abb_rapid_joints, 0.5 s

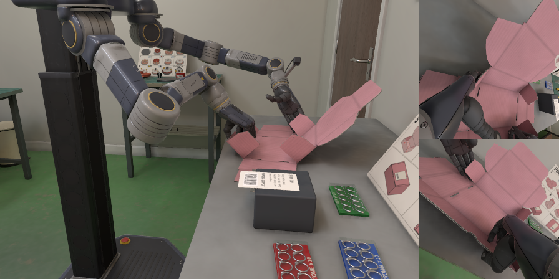R joints 31 56 -96 107 19 -86 77, 456 -46 817, 1 1 -100, 100 -1 1, 0, tips 19 33 108, 21 48 101, 6 45 62, -11 43 56, -22 42 51. L joints 40 74 -93 59 124 -55 44, 591 92 885, -30 -90 -32, -75 1 67, 96, tips 15 36 106, 21 -133 105, 4 -131 108, -13 -131 104, -31 -126 83. Torso joints 534. Base. Camera 509 -1001 1158, -15 94 -32, 99 16 -1
T_ROB_R: MoveAbsJ [31.0,55.5,-95.8,107.0,18.8,-85.6,76.9], vmax, fine, tool0;
T_ROB_R: g_MoveTo 0.0;
T_ROB_R: Set_thumb [19.3,33.0,108.1];
T_ROB_R: Set_index [20.6,48.0,100.7];
T_ROB_R: Set_middle [6.5,45.4,62.5];
T_ROB_R: Set_ring [-10.5,42.8,55.9];
T_ROB_R: Set_little [-22.4,42.0,50.5];
T_ROB_L: MoveAbsJ [39.6,73.5,-92.8,58.9,123.9,-55.4,44.2], vmax, fine, tool0;
T_ROB_L: g_MoveTo 96.0;
T_ROB_L: Set_thumb [15.0,36.1,106.4];
T_ROB_L: Set_index [21.2,-133.3,104.6];
T_ROB_L: Set_middle [3.7,-131.2,107.8];
T_ROB_L: Set_ring [-12.7,-131.1,104.2];
T_ROB_L: Set_little [-31.1,-125.5,82.7];
Set_torso [534.4];
Set_base [0.0,0.0,0.0];

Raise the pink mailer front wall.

T_ROB_R: MoveAbsJ [30.6,55.5,-95.9,106.2,19.3,-85.3,76.5], vmax, fine, tool0;
T_ROB_R: g_MoveTo 0.5;
T_ROB_R: Set_thumb [20.3,51.9,95.6];
T_ROB_R: Set_index [21.7,41.2,101.7];
T_ROB_R: Set_ring [-10.7,42.8,55.9];
T_ROB_R: Set_little [-21.7,41.5,50.6];
T_ROB_L: MoveAbsJ [38.3,73.5,-90.0,51.4,125.4,-61.4,40.0], vmax, fine, tool0;
T_ROB_L: Set_thumb [15.1,36.2,106.4];
T_ROB_L: Set_index [19.8,-125.5,109.8];
T_ROB_L: Set_middle [4.7,-130.1,107.8];
T_ROB_L: Set_ring [-12.5,-130.4,104.7];
T_ROB_L: Set_little [-31.2,-125.9,82.8];
Set_base [0.1,0.0,0.0];
